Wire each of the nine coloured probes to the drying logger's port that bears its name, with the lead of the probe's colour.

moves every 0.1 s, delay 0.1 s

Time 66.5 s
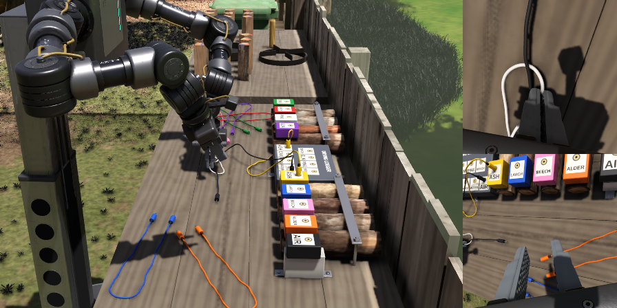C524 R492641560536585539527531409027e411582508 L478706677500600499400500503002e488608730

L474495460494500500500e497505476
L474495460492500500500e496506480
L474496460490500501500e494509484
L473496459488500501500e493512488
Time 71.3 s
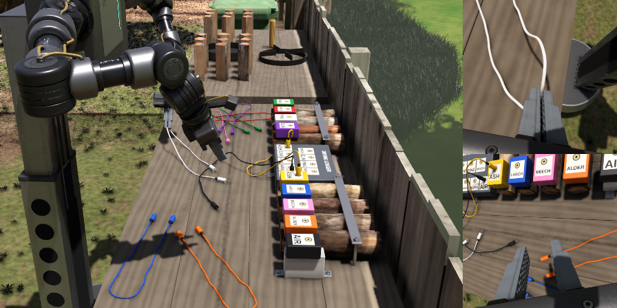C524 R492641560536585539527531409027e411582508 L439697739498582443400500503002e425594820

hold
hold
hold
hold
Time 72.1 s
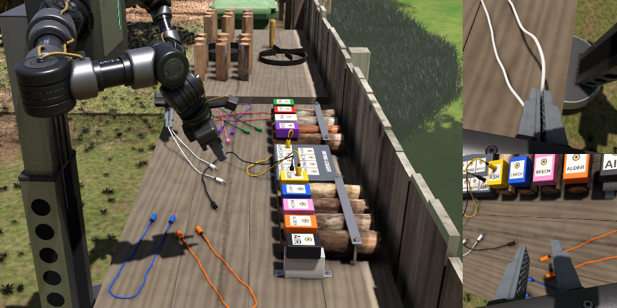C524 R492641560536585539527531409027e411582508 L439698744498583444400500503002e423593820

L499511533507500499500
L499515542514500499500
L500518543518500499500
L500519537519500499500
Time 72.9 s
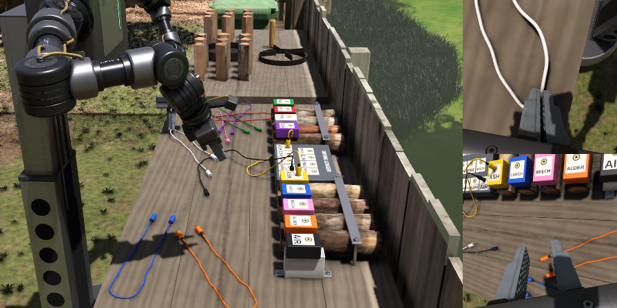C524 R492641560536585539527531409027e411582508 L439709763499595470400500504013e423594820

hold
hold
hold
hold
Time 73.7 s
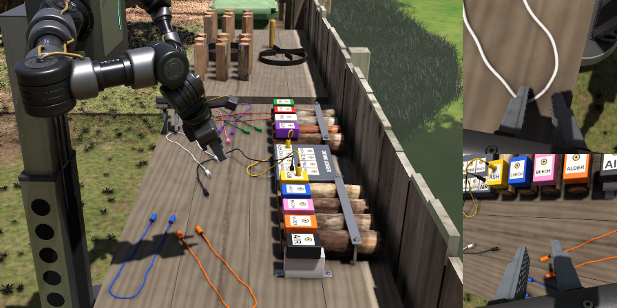C524 R492641560536585539527531409027e411582508 L439707761499595470400500504027e423593820

L501477492
L501470490
L500462489
L500455489
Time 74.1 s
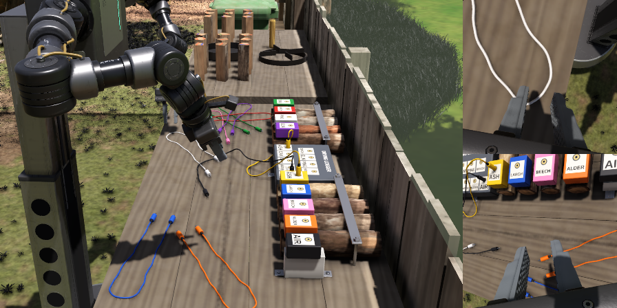C524 R492641560536585539527531409027e411582508 L439696758499596470400500503027e420588822

L499452489
L499454489
L500463491
L500475494
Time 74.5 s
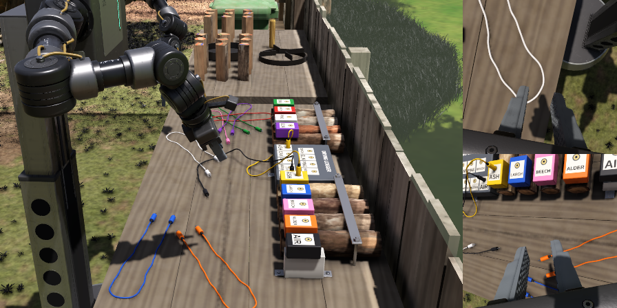C524 R492641560536585539527531409027e411582508 L439678754499596470400500503027e417581824

L500488497
hold
L501500500
hold
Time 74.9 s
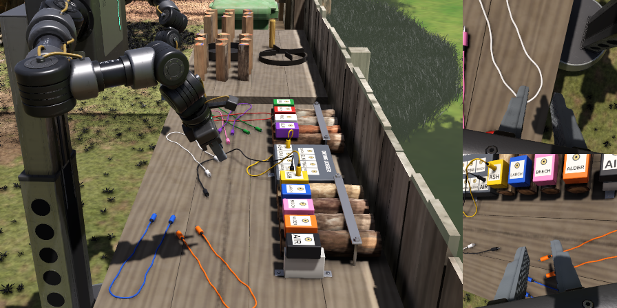C524 R492641560536585539527531409027e411582508 L439675753499595470400500504027e416581824

hold
hold
R498504509498498500500 L509495501500497500500
R496508521495495499500 L520489502499493500500
R494515537490490498500 L536481503498486501500
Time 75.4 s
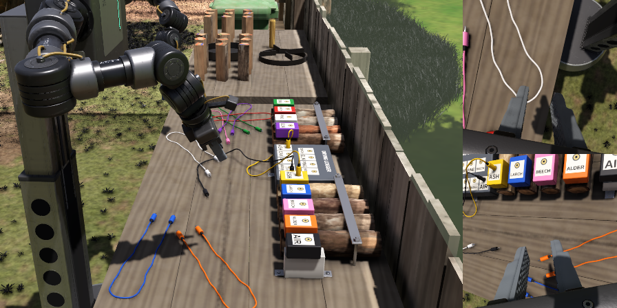C524 R491642562535585538528529409027e413583509 L441673753500595470400500501027e417580824

R492521549486486497500 L547476504497479501500
R490524555483482497500 L550475505495474502500
R490523554481480498500e562512527 L547477505494472502500
R491520549480478498500e570498536 L542478504493471503500
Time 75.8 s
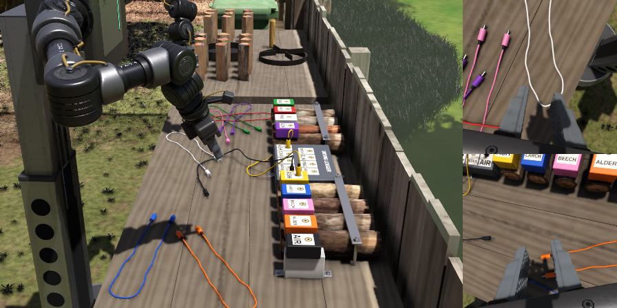C524 R488650581532591527548510413027e432590517 L459664755507594466404497471027e418578824

R492516544480477499500e572487543 L538480503493471503500
R492515540481477501500e570481550 L537480503492471503500
R492515537481477502500e568474559 L538480503491471503500
R493516535481477503500e563473565 L541479504490471504500
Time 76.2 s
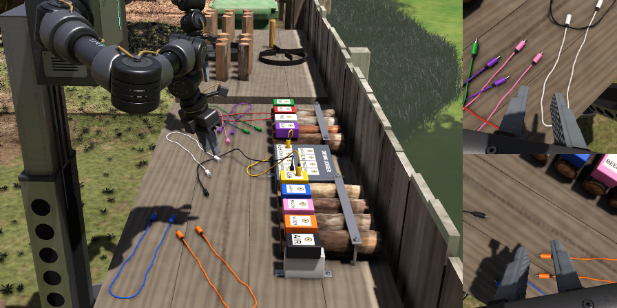C524 R485657599527596511573488433027e460583536 L475656756518591462424489436027e419577824

R493515535481476504500e558471574 L545477504489472504500
R492515536482476506500 L550474505490475504500
R492515536483476507500e540471587 L551473505491479504500e522497495
R492517539484476508500e532466595 L543476503494486502500
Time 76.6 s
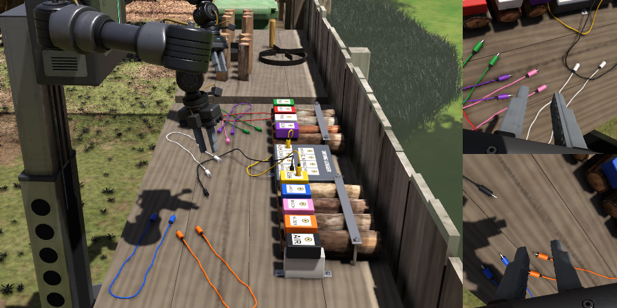C524 R482663614520598494591479465027e481573568 L494646758528586458453474416027e426576822

R493518540484476508500e522472597 L530484502497492501500
R490523546484476510500e512498594 L514493502
R489526551485477510500e503512591 L504497501
R489531551488480510500e495524582
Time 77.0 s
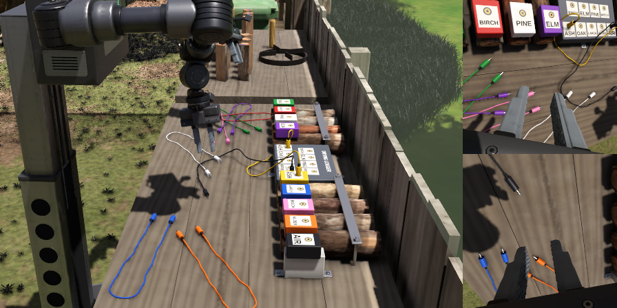C524 R479672631513597477599487502027e486569606 L504641759531585457463469412027e431576821

R490533548490483509500
R492529537494489506500
R494521524497494503500
R497511511
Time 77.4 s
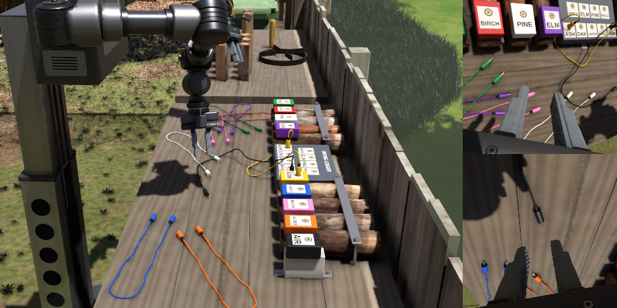C524 R475684648508594467597500522027e482579629 L504641759531585457462470413027e431575821

R499504503500499500500
L500499499
hold
hold
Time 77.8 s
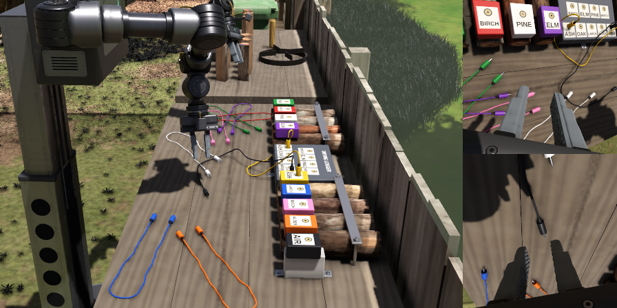C524 R475686650508594467597500524027e482580630 L504640759531585457462470412027e431575821

R501505498
R501511495
R503521489500499500500
R505529486499498500500e500525489
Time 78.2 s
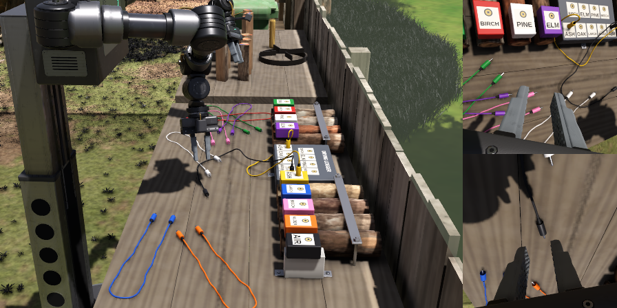C524 R475689648508594467597500524027e482583629 L504640759531585457462470413027e431575821

R505535483499497500500e498536487
R505536483e497534487
R504533486500498499500e496530488
R503528490e495529489
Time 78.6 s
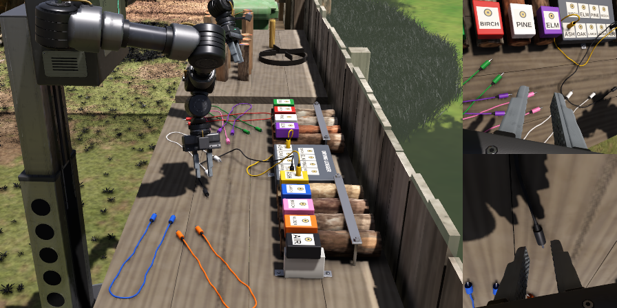C524 R478702642509593466596501527027e481597624 L504640759531585457462470413027e431576821

R501520495e495523492
R500514498
R500509500
R500505500500500500473
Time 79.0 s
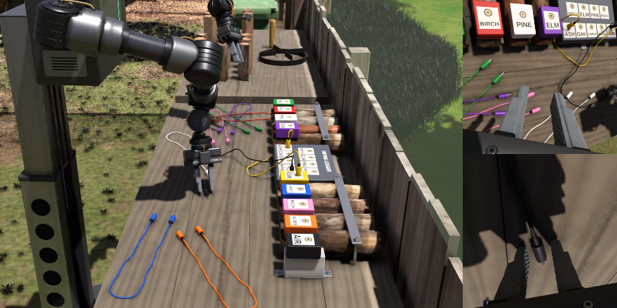C524 R478710640510593466596500528027e479603622 L504640759531585457462470413027e431575821

R500502500
hold
hold
hold
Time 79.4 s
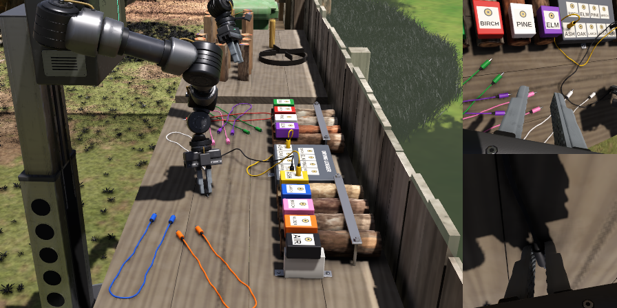C524 R478711640510593466596500528012e479604622 L504640759531585457462470413027e431575821

hold
hold
hold
hold
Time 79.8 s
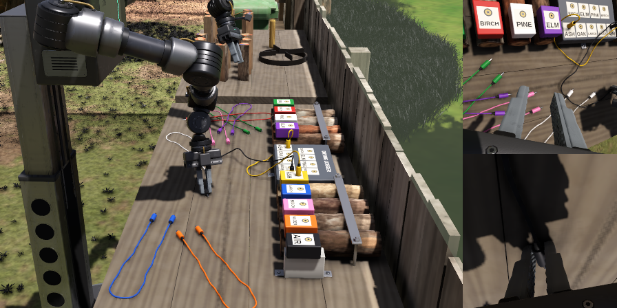C524 R478711640510593466596500528012e479604622 L504640759531585457462470413027e431575821

R500497500
R500492499
R501482498
R501474496501501501500
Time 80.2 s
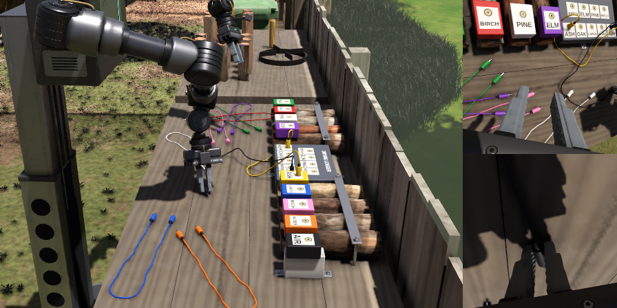C524 R478708640510593466596500528012e480601621 L504640759531585457462470413027e431575821

R503464491505504503500
R505457484510507506500
R508453476516512508500
R510453469521515509500
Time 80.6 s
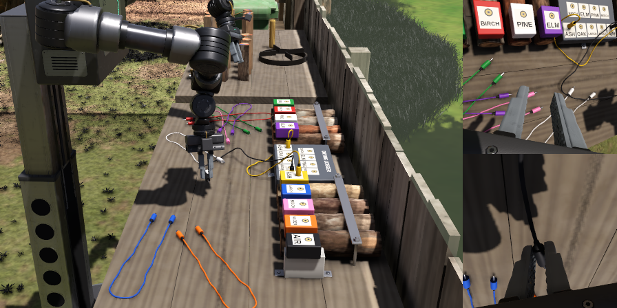C524 R480691635501597477598503519012e486587603 L504640759531585457462469413027e431575821

R511460465523518509500
R511468463524519508500
R511476464523520506500
R510481465522521504500
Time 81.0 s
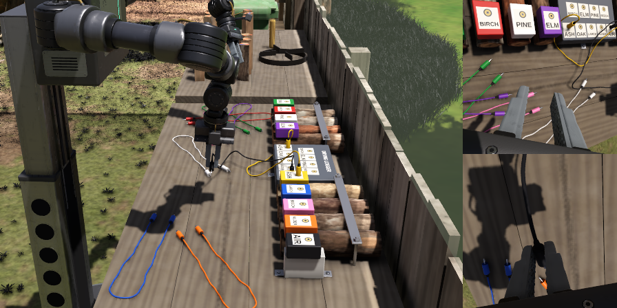C524 R484678620489599510599511496012e478579562 L504640759531585457462470413027e431575821

R510485467521523503500
R509487468520523501500
R509489468519524499500
R509490469517525498500
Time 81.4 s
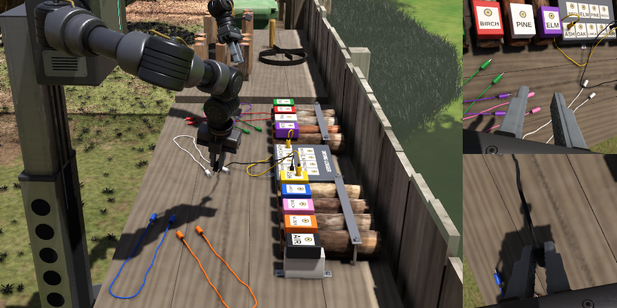C524 R488672607496592540593518469012e459581534 L504640759531585457462470413027e430575821

R509490469516526496500e448506457
R508489470515527495500
R508489471513527493500
R509490471511527492500
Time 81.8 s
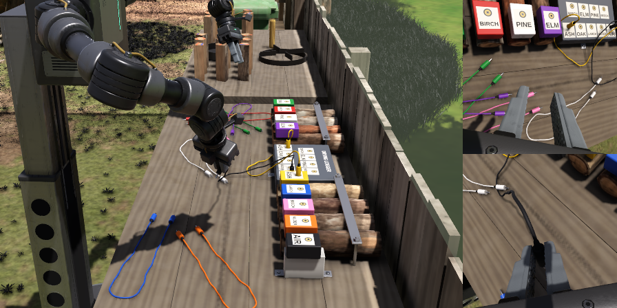C524 R492668595520581555577522441012e437583518 L504640759531585457462470413027e431575821

R509490470509528490500
R509489468507528489500
R509489467505527488500
R511489465503527486500
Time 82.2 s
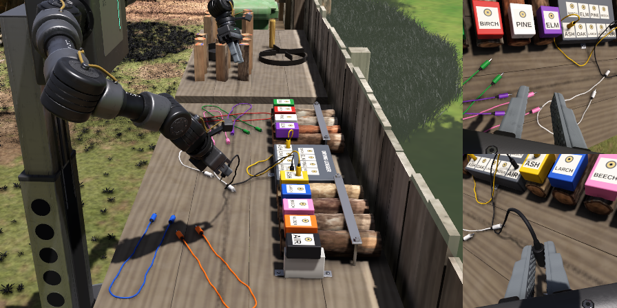C524 R496664582551570549553520417012e419585511 L504640759531585457462470413027e431575821

R513490462501527485500
R515492459499526484500
R518495453498525483500
R521499446496525482500
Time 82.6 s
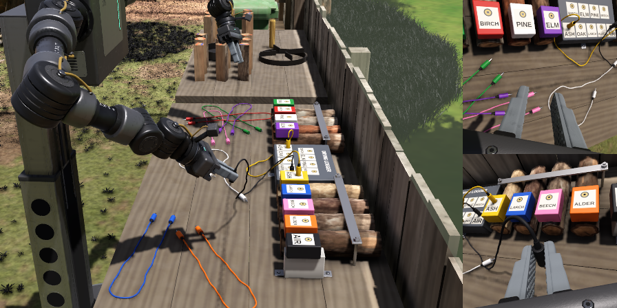C524 R502660565579556525523511403012e409587509 L504640759531585457462470413027e431575821

R525505441494522482500e507519505
R527510442493518484500e514521507
R523510455495512488500e515518507
R516508470497507493500
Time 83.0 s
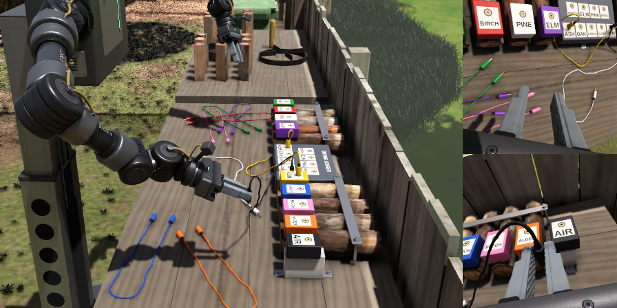C524 R511663543592539500499502400012e412594511 L504640759531585457462470412027e431576821

R509504485
hold
hold
hold
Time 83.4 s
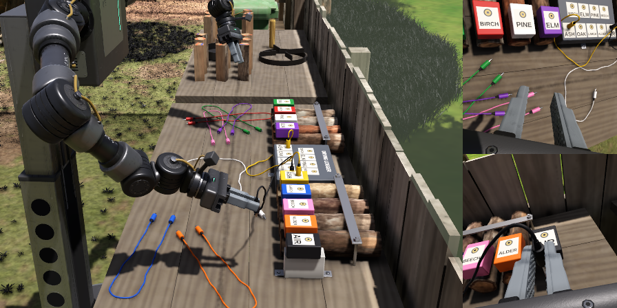C524 R513664539593536497497500400012e414596511 L504640759531585457462470413027e431576821

hold
hold
hold
hold
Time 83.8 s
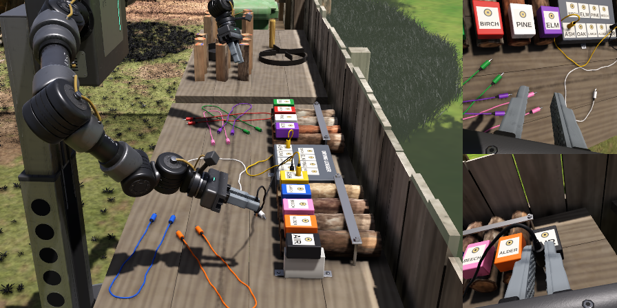C524 R513664539593536497497500400012e414596511 L504640759531585457462470413027e431576821

hold
R507499499
R517500498
R531500497
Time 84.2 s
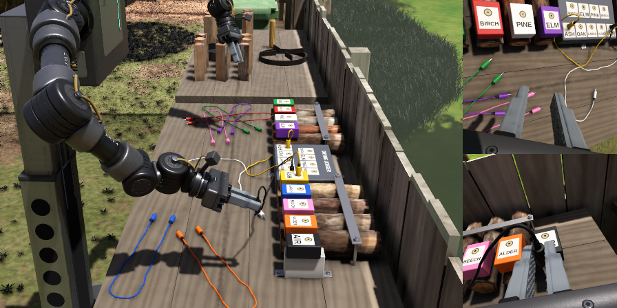C524 R516664539593536497497500400012e415596512 L504640759531585457462470413027e431576821

R541502496
R545509496
R545517497499500500500
R539523499
